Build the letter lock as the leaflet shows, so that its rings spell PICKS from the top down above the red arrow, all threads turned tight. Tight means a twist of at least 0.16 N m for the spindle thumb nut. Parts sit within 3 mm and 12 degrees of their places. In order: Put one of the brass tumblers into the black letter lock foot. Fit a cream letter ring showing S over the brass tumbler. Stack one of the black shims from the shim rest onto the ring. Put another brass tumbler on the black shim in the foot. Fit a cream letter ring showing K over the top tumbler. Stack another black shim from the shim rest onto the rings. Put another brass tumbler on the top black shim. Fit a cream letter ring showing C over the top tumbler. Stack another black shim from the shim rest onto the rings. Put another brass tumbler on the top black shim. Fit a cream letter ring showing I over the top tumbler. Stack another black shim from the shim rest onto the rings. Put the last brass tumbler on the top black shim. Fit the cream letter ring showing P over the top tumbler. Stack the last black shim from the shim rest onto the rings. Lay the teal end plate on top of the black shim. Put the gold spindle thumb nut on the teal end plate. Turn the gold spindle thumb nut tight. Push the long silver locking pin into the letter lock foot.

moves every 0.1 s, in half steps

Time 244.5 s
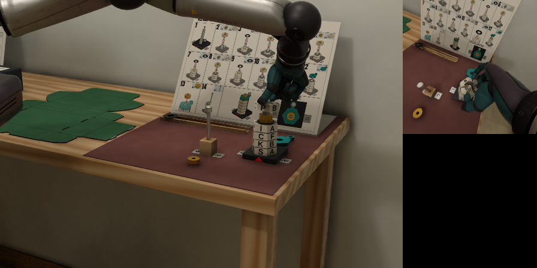C519 R537588553461592507545513589027t516519607i517577608m506545563r490543556l478542550e464524545

R499504502493500502500
R498498499
hold
hold
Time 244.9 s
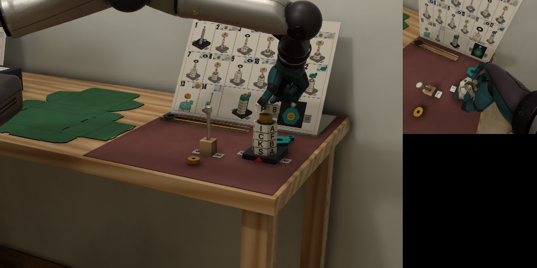C519 R537588553460591504544516588027t516519607i517577608m506545563r490543556l478542550e464524545

hold
hold
hold
R496498501
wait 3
